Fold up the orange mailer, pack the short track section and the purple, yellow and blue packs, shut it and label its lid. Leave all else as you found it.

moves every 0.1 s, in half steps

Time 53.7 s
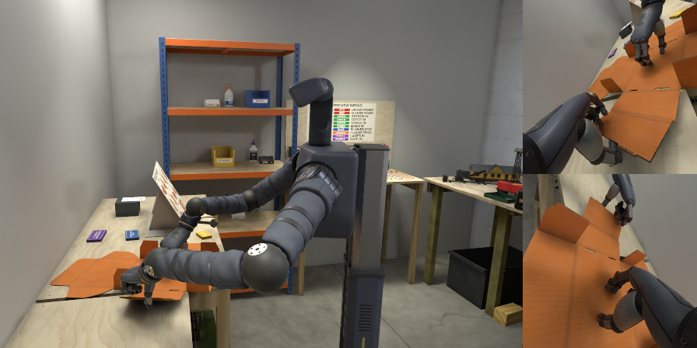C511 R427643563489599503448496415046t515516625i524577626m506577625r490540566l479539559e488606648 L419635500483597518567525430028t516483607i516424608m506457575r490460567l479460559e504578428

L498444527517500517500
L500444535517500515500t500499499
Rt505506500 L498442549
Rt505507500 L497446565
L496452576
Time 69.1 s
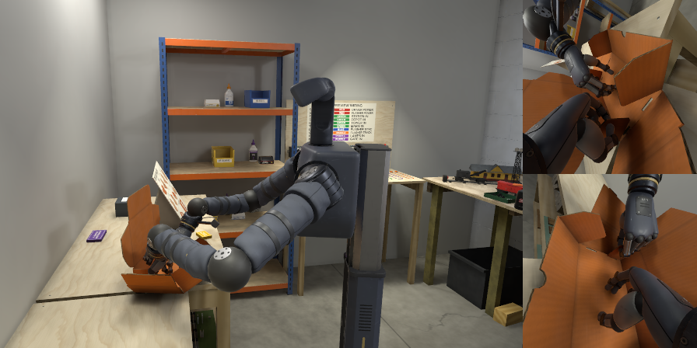C511 R428643562489599502448496415042t515519625i524576626m506577625r490540566l479539559e488606648 L416637531452588505491501400000t520461604i519447608m506455563r490457556l478458551e485588446

R491450510
R490408500t501499500
R500396498494496503500t502504499
R517404515483486505500
R531422543473478507500t502503499
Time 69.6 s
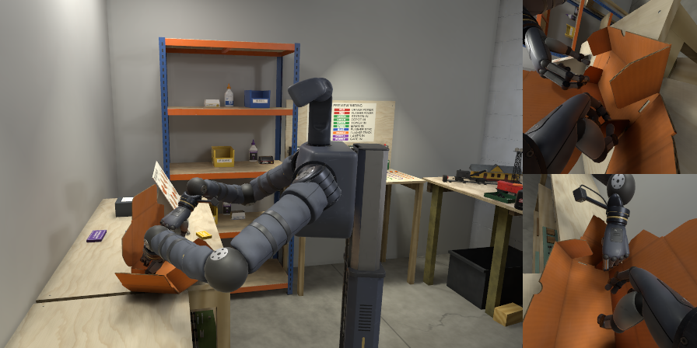C511 R428622564487599495452489413046t514516625i524576626m506577625r490540566l479539559e486599652 L414638531452588505490501400000t519461604i519447609m506455563r490457556l478458551e484589446

R547444565467476509500
R557466576465474510500
R561494577467474507500
R562518579467474507500 Lt502479486
R562536579467474507500
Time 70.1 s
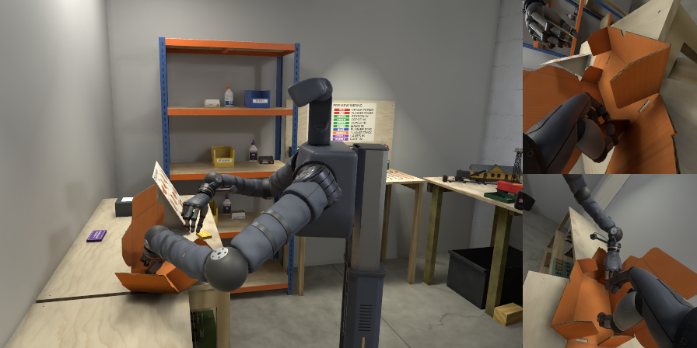C511 R443614583484591462475459412045t515517624i524576626m506577625r490540566l479539559e511599675 L414638531452588505490500400000t519461604i519447609m506455563r490457556l478458551e484589446

R552538569471478507500
R527526538483488505500
hold
hold
hold
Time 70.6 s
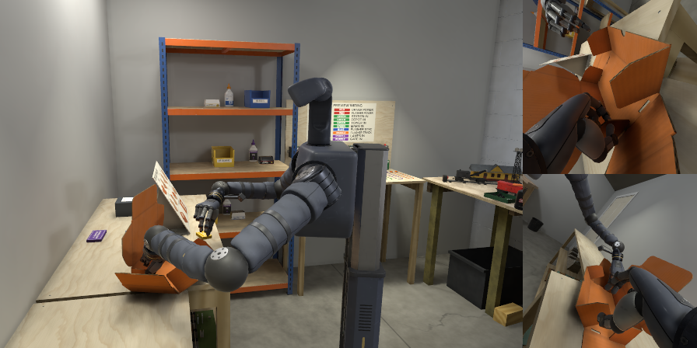C511 R450619591485584448486446417045t515517624i524576626m506577625r490540566l479539559e523600679 L414638531452588505490500400000t519461604i519447609m506455563r490457556l478458551e484588446

hold
hold
hold
R498504498
hold
R498502500
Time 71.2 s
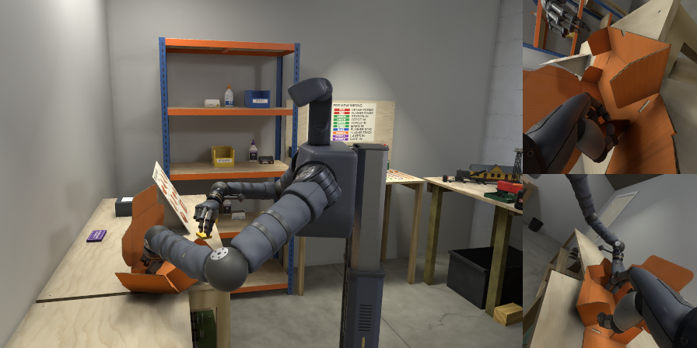C511 R450619591485584448486446417045t515517624i524576626m506577625r490540566l479539559e523601679 L414638531452588505490500400000t519461604i519447609m506455563r490457556l478458551e484588446

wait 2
Rt508504501i500507500m500501501
Rt533520497i501523498m500515503r500497508l500500502
Rt550542483i502551485m500540500r497515541l499502520
Rt546560466i502556475m499558489r492562553l490528543
Rt515566455i502541476m498559475r493597528l481571533
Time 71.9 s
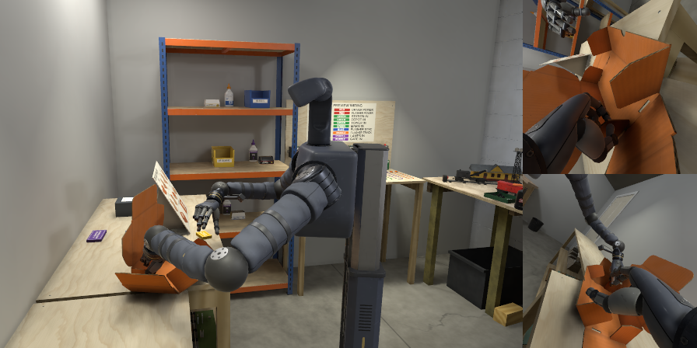C511 R450619591485584448486446417051t565553611i526622615m506614626r488553606l478541581e523600679 L414638531452588505490500400000t519461604i519447609m506455563r490457556l478458551e484588446

Rt490552462i501517486r495591492l481577509
Rt486529478i500508492l488554488
Rt490510493m500506494r500515488l497522485
Rt495502500r500505495l500509492
R500522498500502500500t497501501i500501499l500505494
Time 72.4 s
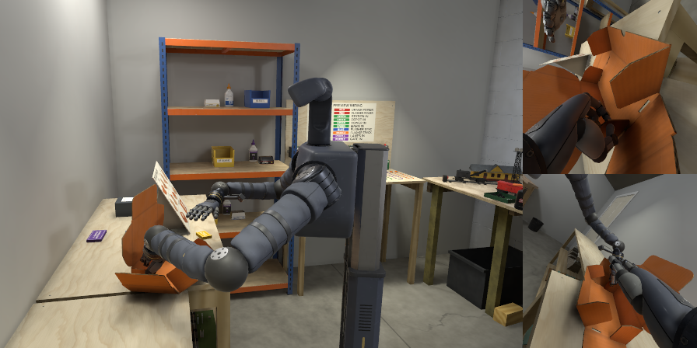C511 R450619591485584448486446417030t557603574i526643597m505653602r483642600l459620588e523600679 L414638531452588505490500400000t519461604i519447609m506455563r490457556l478458551e484588446

R499554496500504500500
R499572494500506498500
R499574494500508498500
R497568494t501500500
R496560499
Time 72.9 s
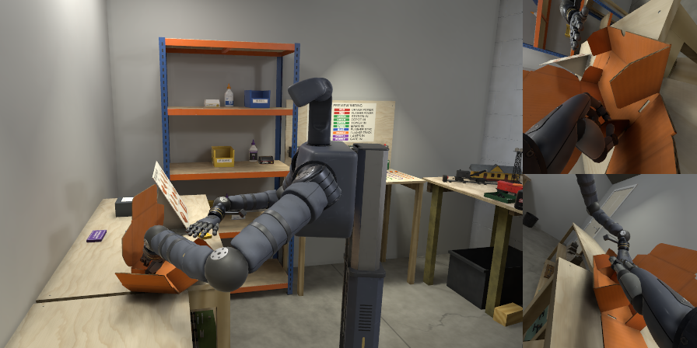C511 R450636590483584449481446418030t556604575i526644597m505653602r483644598l460623585e527608675 L414638531452588505490500400000t519461604i519447609m506455563r490457556l478458551e484588446

R488546500
R476530502t497501500
R464520502
R456518503
R452520504502500500500t501500500m499499501
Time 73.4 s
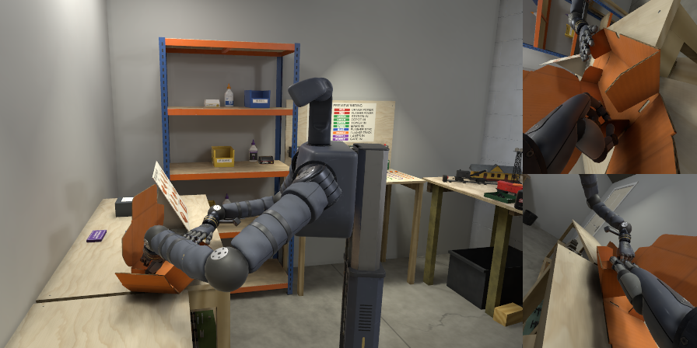C511 R443644590483584448482445418030t554604575i527644596m505655600r483644598l460623585e523612669 L414638531452588505490500400000t519461605i519447609m506455563r490457556l478458551e484588446

R450522504t501500500
R452526506i500498502m499499502e464504480
R454532505i500498503m500500501
R464534504505502495500t499498504i500498502
R478532502504502487500t501496506
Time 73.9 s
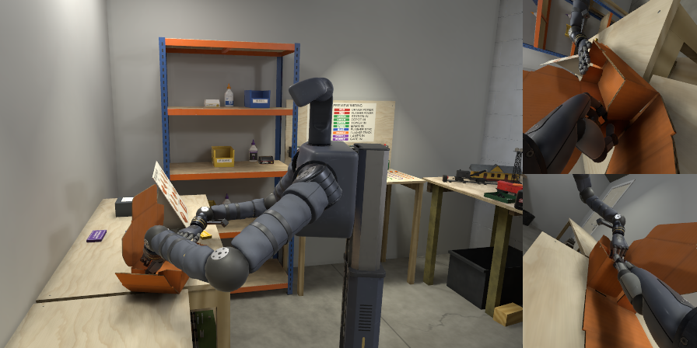C511 R431646591484583447480445419026t553608568i527644597m504654602r483644598l460623585e513613663 L414638531452588505490500400000t519461605i519447609m506455563r490457556l478458551e484589446

R492528499503500483500t503495507
R501524496503500481500t504494508i500501499m500500499 Lt502479485i505522482
R505522495504500485500t502495509l500500501
Rt502495508m500500499l499497504
Rt502495508
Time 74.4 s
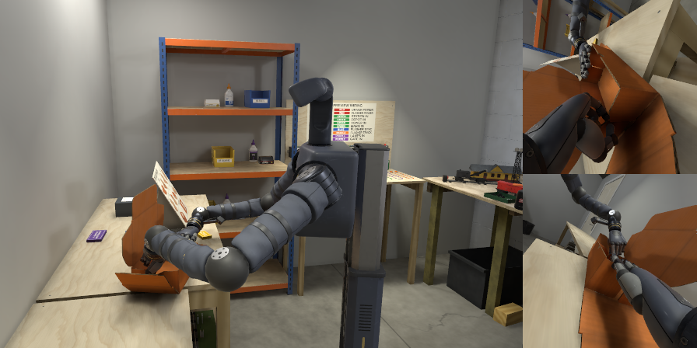C511 R431646591495584446474447420028t556605572i527644597m504653602r483644598l461626581e510613662 L414638531452588505490500400000t519461605i519447609m506455563r490457556l478458551e484589446

Rl499496505
Rt501495508l499496505 L496502501500500500500
Rl499496505
Rt501495507
Rt502496505l498496505
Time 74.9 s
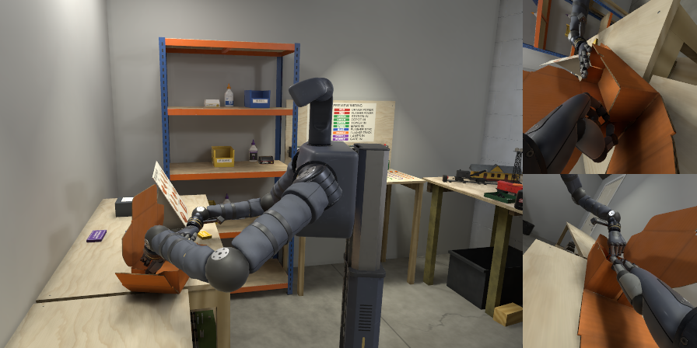C511 R431646591494584446474446420029t555604574i527644597m504653602r483644598l461624583e510613662 L414638531452588505490500400000t519461605i519447609m506455563r490457556l478458551e484589446

Rt502495506
Rt501494507l498496504 Lt501488493i502512492
Rt501495507 Lt500500501i500501500
Rt501496506l498494506 Lt500502500i500499500
Rt502496505l498494506 Lt500503500i499497500
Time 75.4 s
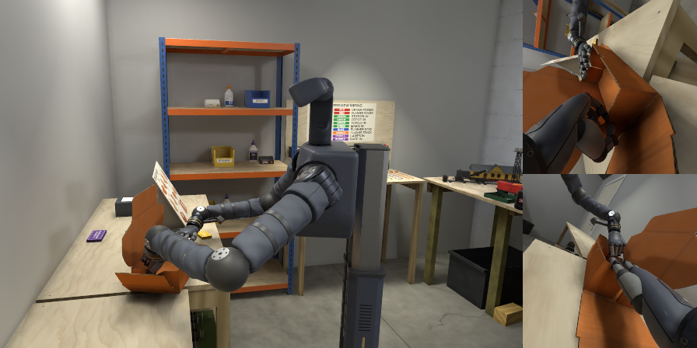C511 R431645590493584446474446420031t555603576i527644597m504653602r483644598l460624584e510613662 L414637531452588505490500400000t519462605i519446610m506455563r490457556l478458551e484589446

Rl498495505 Lt500504500i499496500
Rl498495505 Lt500508500i499490499m500501503r500501502l500501501
Rt502497504l498495504 Lt499510501i499488499m500500506r500500504l501503503
Rt501497504l498495504 Lt498507501m500500506r500501504l501502505
Rt502498503l498495504 Lm500500506r500503504l500501503
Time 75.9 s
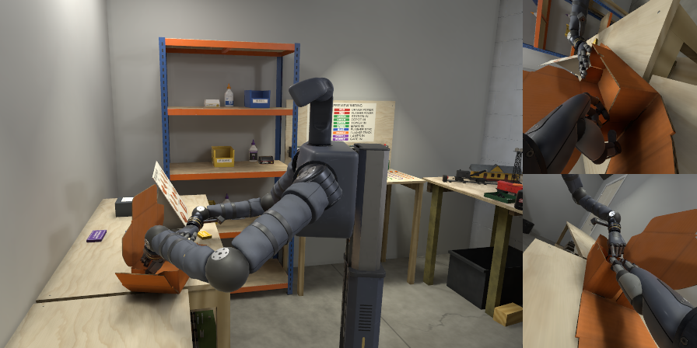C511 R431645590493584446475446420030t555603576i527644597m504653602r483644598l460623585e510613662 L414638531452588505490500400013t518472606i518434608m506456568r490458560l479461554e484589446

Rt502497504l498496502 Li500499499m500501505r500503504l500500502
Rl498497501 L498488498500500498500m500501505r500500503l500500502
Rt503496504l498498500 L502460498m500501505r500499504
Rl499498500 L508440497500500498500m500500503r500500502
Rl499500499 L511438494m500500501r500500502l501500502
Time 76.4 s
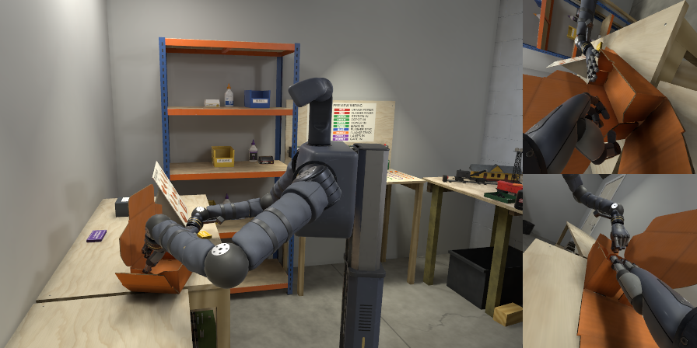C511 R431646591495584446474447420029t556605573i527644597m504653602r483644598l458623583e510613662 L416628530453588505490500400012t517472606i518433608m506457575r490459565l478461557e484585444

Rl500497503 L511442492r500501501
L513444490
Rl501497505 L509456492l500500502
Rl501497505 L502480498l500500501
Rt501495507l501497505
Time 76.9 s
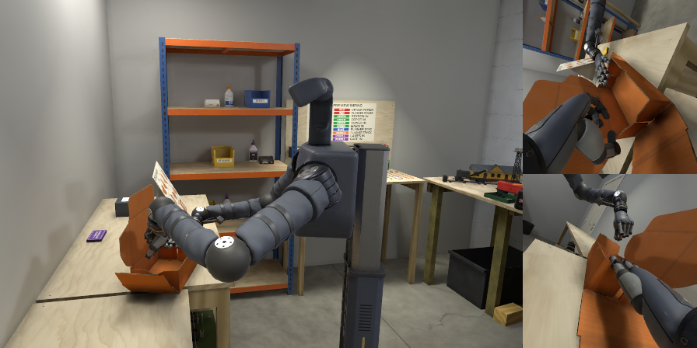C511 R431646590495584446473447420029t556604573i527644597m504653602r483644598l460624583e510613662 L419617528453588505490500400012t517472606i518433608m506457575r490460566l479461559e485580441

Rl501496505
Rl500496505
Rl500496505
Rl500496505 Lt500503504i499496506m500500504
Rt501495506l500497504 Lt501513513i500484515m499495522
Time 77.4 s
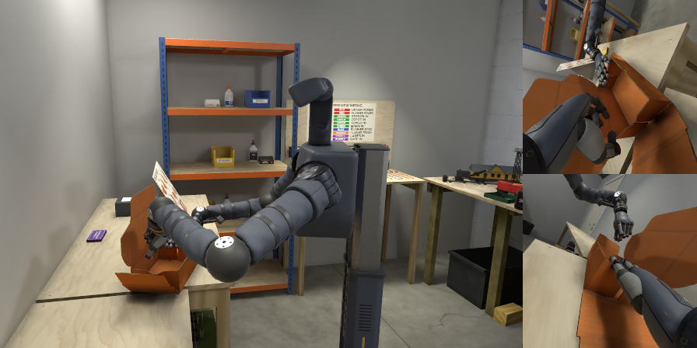C511 R431646590495584446474447420030t556604574i527644597m504653602r483644598l461623584e510613662 L419617528453588505490500400015t517474608i517431611m506457577r490460566l479461559e485580441

Rl500496505 Lt502525518i502470517m498471544
Rt500496506l499495505 Lt500532513i505468510m498448544
Rt504495506l499495506 Lt498527505i506478502m498447528
Lt497515499i505491499m503461508
Rt503495506 Lt497507498i503497499m502481500
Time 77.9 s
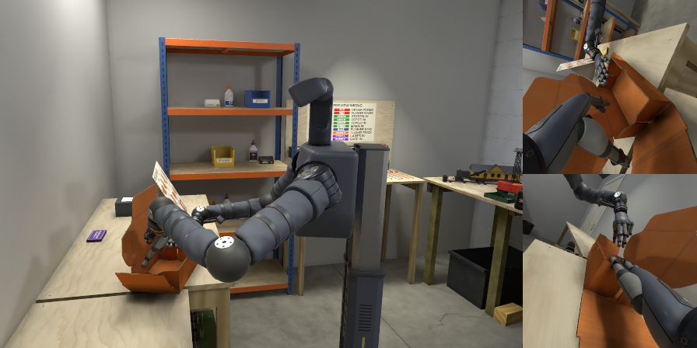C511 R431645590494584446474446420030t556603575i527644597m504653602r483644598l461623585e510613662 L419617528453588505490500400096t516510624i523395625m505398626r490460566l479461559e485580441

Rt501496505l498495505 Li501499500
Rl498496505
Lt500499500i500501500m500502500
Rt500496505 L494496479502500498500t500486501i500513501m500511500
Rt502496505l498495505 L495484442503500493500t500482501i500515501m500513500
Rt503496505l498494506 L492478416510502484500t500484501i500514500m500513500
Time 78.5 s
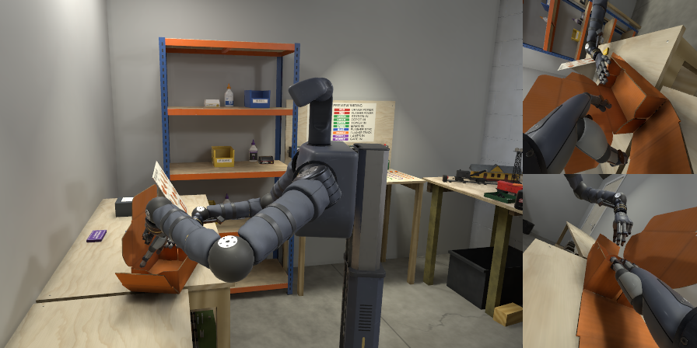C511 R431645591494584446474446420030t554604575i527644597m504653602r483644598l461624584e510613662 L419615522455589506490501400082t515501624i524405625m506403625r490460566l479461559e488579438

Rt505495505 L489476411520506474500t500493500i500510500m500513500
Rt503496505l498495505 L487478411525506469500t500495500i500506500m500506500
Rt502496505 L487484411527506467500i500504500m500505500
L487496411527508467500t500494500i500502500e500500500
Rt501496504 L487512411527508467500t501485500i499507500m500506500r500499498l500500498e487506510
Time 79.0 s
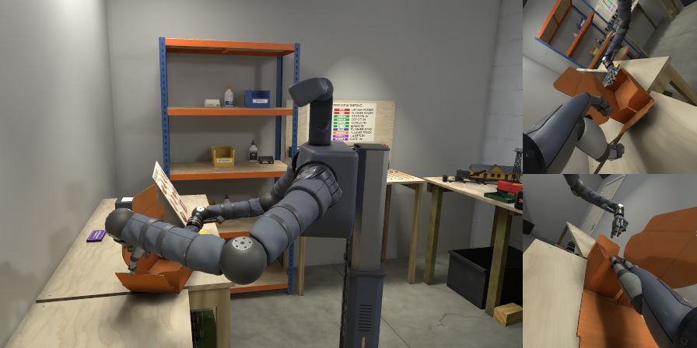C511 R431646590494584446474446420030t555604575i527644597m504653602r483644598l460622585e510613662 L418610498480594529488527404061t515491624i524415625m506414625r490460566l479461559e493577434

Rt502496504 L488538425525506468500t500500501i500501500m501502500r500500501l501500500e477518522
Rt502496504 L487566447525506466500t500504500i500499500r500500501l500500501e464530538
R502530502t504495505 L490562473518506475500
L493532493508504489500
L496510501t500501500
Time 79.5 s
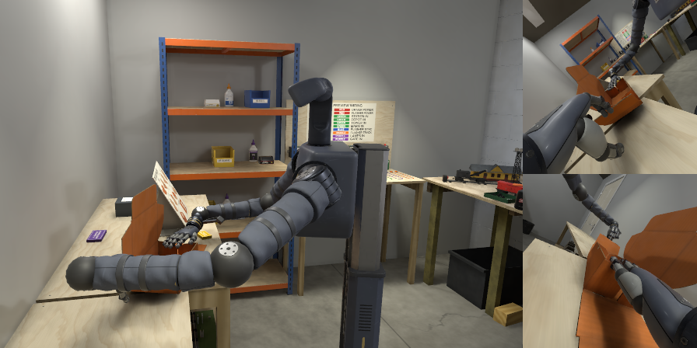C511 R431646590494584446474446420030t555604574i527644597m504653602r483644598l460623585e510613662 L417620486503588548492548412060t515491624i524416625m507416625r490460566l478461560e487583441

L498504500498500498500
Rt502496505
Rt501497505l498496504 L497508505
Rt500497505 L497532519498498498500
Rt499497505 L499554533
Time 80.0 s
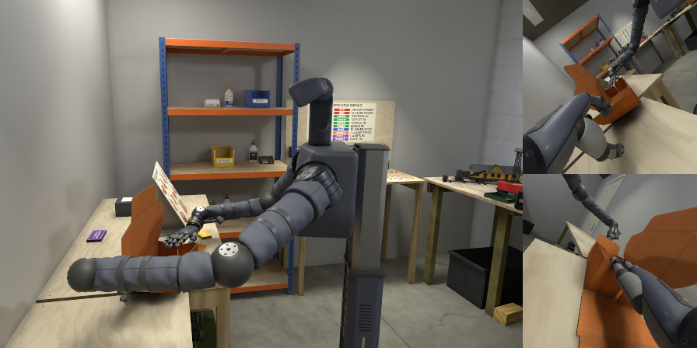C511 R431646591494584446474446420029t554604574i527644597m504653602r483644598l460623585e510613662 L417623487503588546493547412060t515491624i524416625m507416625r490460566l478461560e487584441

Rt498497505 L500534536502500498500
L500500538506500497500
Rt500497505 L498480539508500499500
Rl499496504 L501476540510500498500
L501478553514500500500
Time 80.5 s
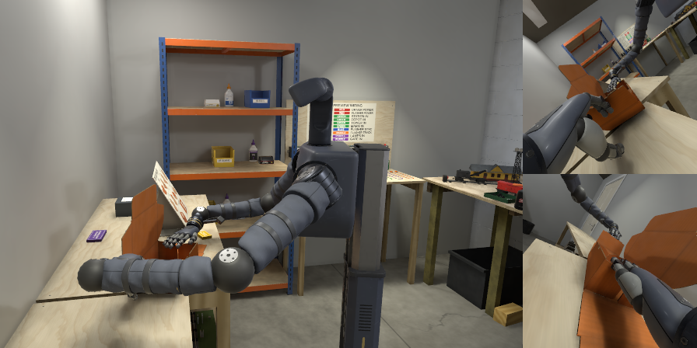C511 R431646591494584446474446420029t553604574i527644597m504653602r483644598l460623585e510613662 L419623498505586551494551414060t515491624i524416625m507416625r490460566l478461560e487587443

Rt499497505 L501484567518500499500e499512508
Rl499496504 L500494577518500497500
L501506583518500497500m499497501
Rt499497505l500496504 L504518585514500498500m499495501
Rt499497505l500497504 L503526581508500499500m499494501
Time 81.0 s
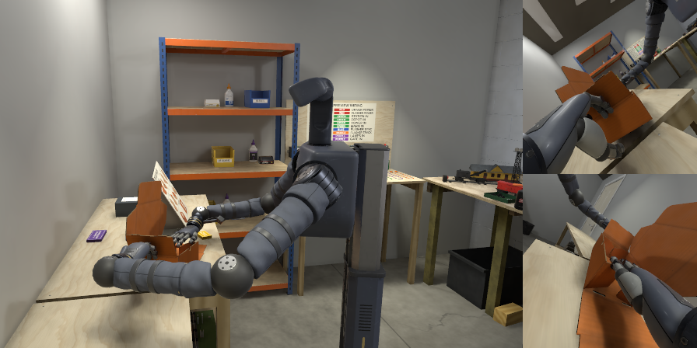C511 R431645591494583445474446420030t555604574i527644597m504653602r483644598l459621586e510613662 L420621518505576564495564424059t515491624i524416625m506419625r490460566l478461560e486593447

Rt499497505 L502532573500500500500m500494501
Rt499497506l501498503 L503536566488502502500t500499500i500499500e485508521
Rt492499507 L506534562470504501500e479486509
L507524558456504503500t500497500i501495501m502493501e474470504
Rt489499507l501498502 L506518552450504504500t500498500i502495501m502493501e470460505
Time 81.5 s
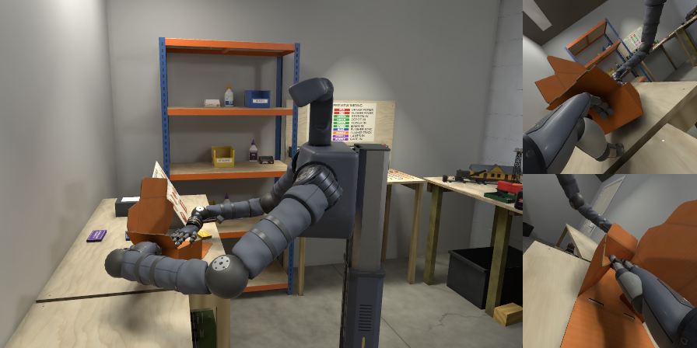C511 R431645591494583445474445420030t555604575i527644597m504653601r483645598l460622587e510613662 L421627530504585553495553415056t515490624i523419625m506420626r490460566l478461560e483593450

R504532499t496498505 L502516540450502504500t500496500i501501500m501498500
Rt502500500 L498518523454502503500t500495500i500503500m499502500r500500499l501500499
R505526495t504502496l501500500 L498520512460502503500t501484498i499510499m499507498r500500497l501500497
R505526493t505502495l501501499 L497520509462500502500t502470494i498516498m499511497
Rt503500497 L500520510462500502500t503467491i498519497m499515496r500500497l501500497
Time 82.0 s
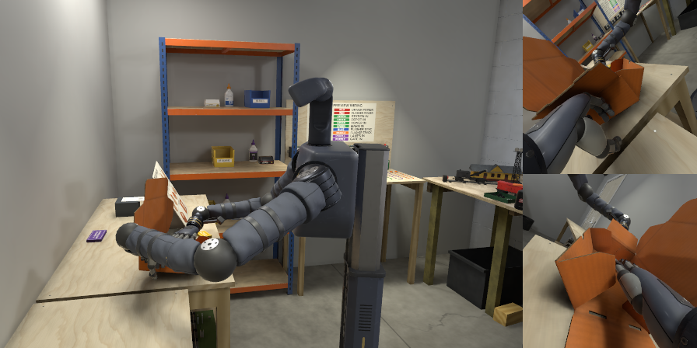C511 R430646591492585448474448419030t553604576i527644597m504653601r483645598l461621587e510612663 L421632532502598519494519402030t516474623i523427625m506431623r490460564l479461558e477585452

Rt502500498l500501499 L500520510460502503500t503468488i498520496m499516495r500500497l501500497
L499518508458502503500t501482493i499514497m500511497r500500497
Rt501500500l500501499 L497514507466502504500t500492498i500510498m500506499r500500497l500500498
Rt502500500 L497508507478502502500t497521510i502495503m501489507r500500505l499500504e481478517
Rt501500500 L499510506480502501500t498518508i501494502m501490506r500499505
